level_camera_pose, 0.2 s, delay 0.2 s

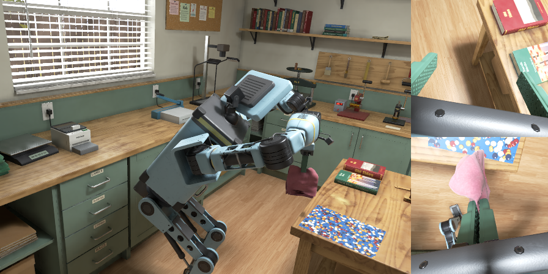R 445 542 1196, 0 99 -15, -24 -14 -96, 3. L 604 491 1629, 61 72 33, 46 1 -89, 108. Base. Camera 735, 2 34 94, 100 -7 0
R611635549500599485476486404003 L651623657561572533546501411108 B500500500

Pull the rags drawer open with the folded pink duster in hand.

R611636549500599485476486404000 B500500499
